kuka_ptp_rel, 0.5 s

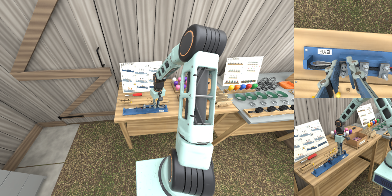R joints 15 39 17 107 -18 36 -5, 508 -12 84, 1 0 -100, -31 95 0, 18. Torso joints 439. Base. Camera 0 126 725, 68 -8 -73, -12 -99 0

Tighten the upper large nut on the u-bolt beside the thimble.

PTP_REL {A1 6.44, A2 1.87, A3 7.69, A4 -0.46, A5 -7.79, A6 1.72, A7 -28.38}
GRIP(8.6)
